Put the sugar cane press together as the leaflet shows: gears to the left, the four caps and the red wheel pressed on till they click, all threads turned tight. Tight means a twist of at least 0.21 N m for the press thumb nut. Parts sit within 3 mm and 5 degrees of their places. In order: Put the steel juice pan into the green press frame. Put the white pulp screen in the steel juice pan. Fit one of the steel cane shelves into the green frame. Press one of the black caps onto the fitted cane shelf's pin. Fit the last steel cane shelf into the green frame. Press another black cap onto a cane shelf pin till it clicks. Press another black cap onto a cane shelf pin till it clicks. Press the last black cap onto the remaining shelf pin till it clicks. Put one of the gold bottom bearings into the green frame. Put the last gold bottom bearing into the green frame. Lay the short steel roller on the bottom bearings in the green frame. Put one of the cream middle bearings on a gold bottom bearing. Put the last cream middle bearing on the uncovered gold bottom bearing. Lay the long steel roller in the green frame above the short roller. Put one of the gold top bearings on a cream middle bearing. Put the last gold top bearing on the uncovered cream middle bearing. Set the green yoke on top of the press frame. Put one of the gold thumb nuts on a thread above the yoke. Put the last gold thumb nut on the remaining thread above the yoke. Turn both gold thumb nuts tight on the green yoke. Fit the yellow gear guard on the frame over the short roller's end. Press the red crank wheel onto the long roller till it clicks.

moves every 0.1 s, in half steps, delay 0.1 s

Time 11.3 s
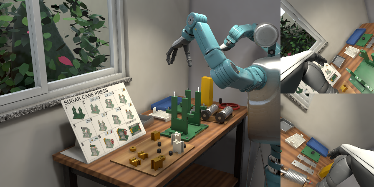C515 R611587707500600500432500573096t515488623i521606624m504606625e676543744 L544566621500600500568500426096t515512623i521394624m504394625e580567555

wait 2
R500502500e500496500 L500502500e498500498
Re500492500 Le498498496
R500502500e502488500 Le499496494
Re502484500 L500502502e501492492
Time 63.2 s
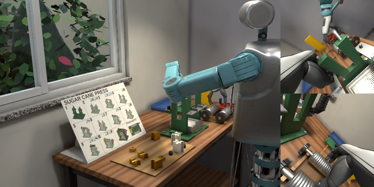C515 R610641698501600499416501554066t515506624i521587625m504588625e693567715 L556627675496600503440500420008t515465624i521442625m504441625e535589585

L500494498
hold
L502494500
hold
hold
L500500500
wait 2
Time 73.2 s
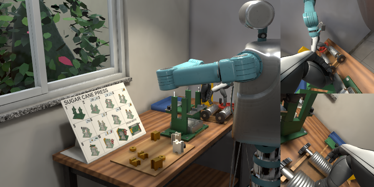C515 R610641698501600499416501554066t515506624i521587625m504588625e693567715 L582622656496600503440500420009t515464624i521441625m505440625e526575577

L500510500
L500514500
L500514500
L498514500
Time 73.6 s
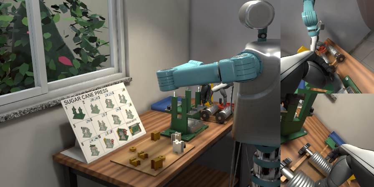C515 R610641698501600499416501554066t515506624i521587625m504588625e693567715 L582624656496600503440500420009t515464624i521441625m505440625e526576577

L500514500
L500514500
L500514500
L500514500
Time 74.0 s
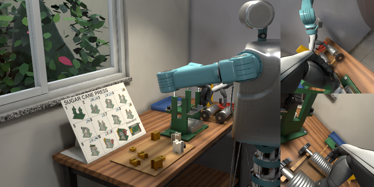C515 R610641698501600499416501554066t515506624i521587625m504588625e693567715 L581627656495600503440500420009t515465624i521441625m505441625e527578577

L500516500
hold
L500516500
L500514500
L500510500
L500504500
L500498500
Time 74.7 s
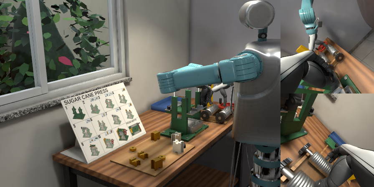C515 R610641698501600499416501554066t515506624i521587625m504588625e693567715 L581627656496600504440500420008t515465624i521442625m505441624e527578577

L500494500
hold
hold
Lt501487496i499508497m500503499
Lt500496499i500503499m500501500
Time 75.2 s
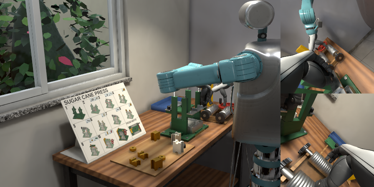C515 R610641698501600499416501554066t515506624i521587625m504588625e693567715 L581627656496600503440500420009t515465624i521441625m505441624e527578577

Lt500501500i500499500m500499500
L500496500t500501500i500499500m500499500
Lt500501500i500498500m500498500
Lt500502500i500498500m500497500
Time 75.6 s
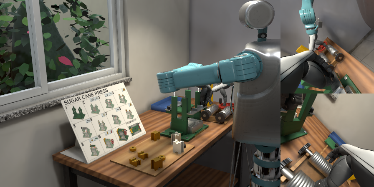C515 R610641698501600499416501554066t515506624i521587625m504588625e693567715 L581626656496600503440500420013t515468625i522440625m504440625e527578577

Lt501506500i500495500m500494500
Lt501506499i500495500m500495500
Lt500503499m500498500
Lt500501500
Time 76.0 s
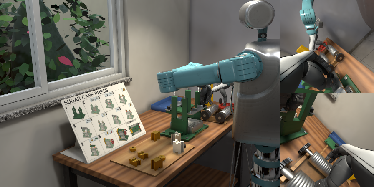C515 R610641698501600499416501554066t515506624i521587625m504588625e693567715 L581626656496600503440500420022t515472625i522435625m504434625e527578577

hold
Lm500499500
L500496500t500501500i500498500m500497500
L500480498500502500500
L501462494500506500500
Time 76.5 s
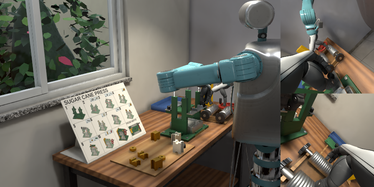C515 R610641698501600499416501554066t515506624i521587625m504588625e693567715 L581624656496600503440500420027t515474625i522432625m504432625e526577577

L494454477500514500500t500501500
L488454455500524500500
L477470428498534500500e477478440
L466488407498538498500e477490418
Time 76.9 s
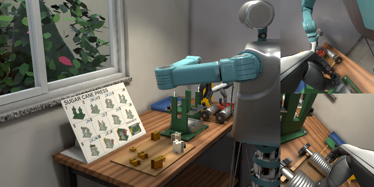C515 R610641698501600499416501554066t515506624i521587625m504588625e693567715 L580616649496600504430500429028t515474624i522432626m504431625e524573573

L461508398500540498500
L457526398500540500500
L453538403498538500500
L450550409498538500500
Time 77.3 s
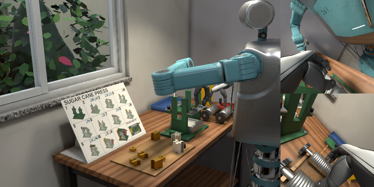C515 R610641698501600499416501554066t515506624i521587625m504588625e693567715 L571619628497600506412500452028t515475624i522432626m504431625e520573554

L450560415498538500500
L447566419498538500500
L445570423498540502500e510512453
L444572427498540502500e509510465
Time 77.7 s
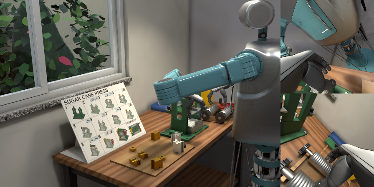C515 R610641698501600499416501554066t515506624i521587625m504588625e693567715 L558633608499600506402500482028t515475624i522432626m504431625e522579535

L446570433498538500500e508512475
L449564439498536500500
L458550452500528502500
L471532469500518502500
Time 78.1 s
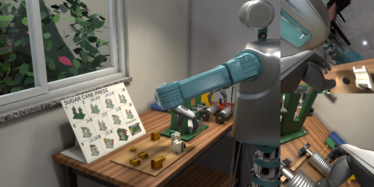C515 R610641698501600499416501554066t515506624i521587625m504588625e693567715 L548646596501600505400501505028t515475624i522432626m504431625e524581531

L485516485
hold
hold
L500500500500502500500
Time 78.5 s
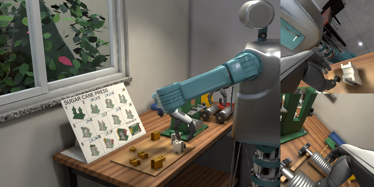C515 R610641698501600499416501554066t515506624i521587625m504588625e693567715 L546649593501600505401500511028t515475624i522432626m504431625e524582529

hold
hold
L502520500
L502540500500498502500t500497500i499503500m500502500
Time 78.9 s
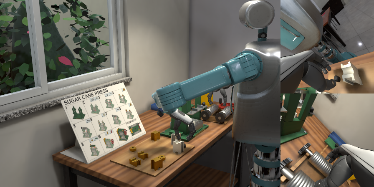C515 R610641698501600499416501554066t515506624i521587625m504588625e693567715 L546650593501600505401500512028t515475624i522432626m504431625e524582530

L500544500t500494500i499505500m500504500
L500534502i500505500m500504500
L500520500t500495500i500506500m500504500
L500506500t500495500i500506500m500504500
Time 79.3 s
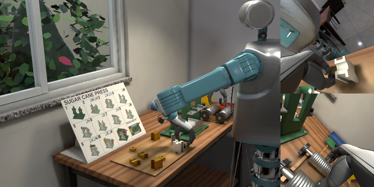C515 R610641698501600499416501554066t515506624i521587625m504588625e693567715 L546657593500600505401500511019t515469625i521436626m504435625e525585531

Lt500495500i500506500m500504500
Lt500500499i500501500m500504501
Lt500501499m500504500
Lt500497499i500504499m499500500
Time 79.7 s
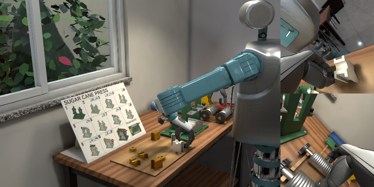C515 R610641698501600499416501554066t515506624i521587625m504588625e693567715 L546658593500600505401499511013t515468625i521439626m504440626e525586531

Lt501491498i500507498m500500499
Lt502486497i499510497m500501499
Lt502489498i499508498
hold
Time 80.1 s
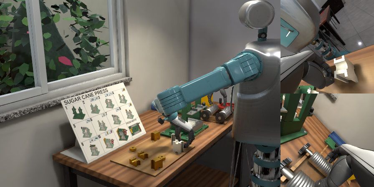C515 R610641698501600499416501554066t515506624i521587625m504588625e693567715 L546658593500600505401499511010t515466624i521441626m504440625e525586531

Lt502490497i500509497m500503499
Lt502489496i500510496
Lt502488496
Li499509497
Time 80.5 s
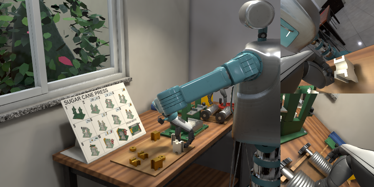C515 R610641698501600499416501554066t515506624i521587625m504588625e693567715 L546658593500600505401499511009t515466624i522442626m504440625e525586531

hold
L500496500
L502472500500496500500
L504442504500488500500t502488496m500503498
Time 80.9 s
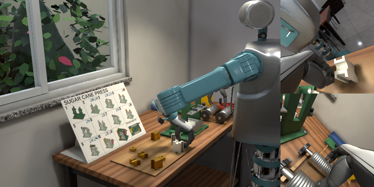C515 R610641698501600499416501554066t515506624i521587625m504588625e693567715 L546657593500600505401500511009t515465624i522442626m504440625e525585531

L513418513500478500500t502487496i499510496e494462481
L522406524500468500500t502486496m500504498
L529404535500462498500i498511496
L532406543500460498500t503485495
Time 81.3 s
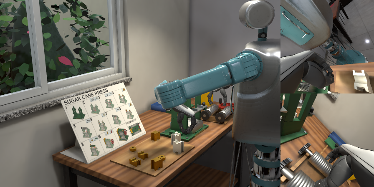C515 R610641698501600499416501554066t515506624i521587625m504588625e693567715 L549638597498600505400499492009t514465624i522442625m504441624e524578527

L530410549500462498500
L527414555500462498500i499512496m501504499
L525420559500462498500e487468531
L523430560500462500500
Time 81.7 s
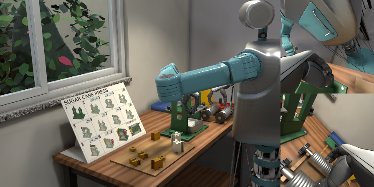C515 R610641698501600499416501554066t515506624i521587625m504588625e693567715 L555619608498600505407500463009t515465624i521441626m504440625e522573529

L519448558500460500500
L513466555500460498500
L508490549500462498500
L504514543502462500500
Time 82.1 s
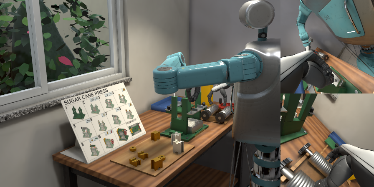C515 R610641698501600499416501554066t515506624i521587625m504588625e693567715 L559609620497600504421500438009t515465624i521441626m504440625e520567537

L501540530502464500500
L500558518502468500500
L499554508500480500500
L500538502500492500500
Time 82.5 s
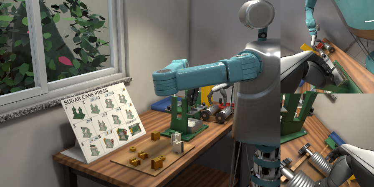C515 R610641698501600499416501554066t515506624i521587625m504588625e693567715 L559618626496600503439500421009t515465624i521441626m504440625e520570540

L500520500e500504496
Le498496496
hold
L500502500
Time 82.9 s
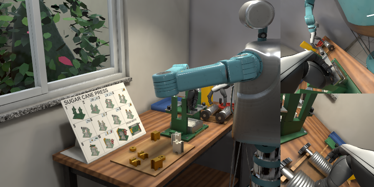C515 R610641698501600499416501554066t515506624i521587625m504588625e693567715 L559622626496600503440500420009t515465624i521441626m504440625e520572540

hold
L498504500
L498506500
L498510500
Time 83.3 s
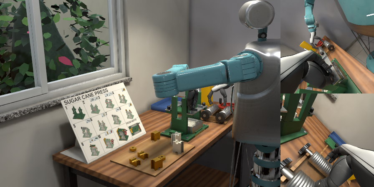C515 R610641698501600499416501554066t515506624i521587625m504588625e693567715 L559623626496600503440500420009t515465624i521441626m504440625e520572540

L500514500
L500514500
L500514500
L500514500
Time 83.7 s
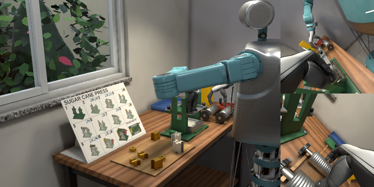C515 R610641698501600499416501554066t515506624i521587625m504588625e693567715 L559625626496600503440500420009t515465624i521441626m504440625e520573539

L500514500
L500512500
L500516500500500500500
L498518500
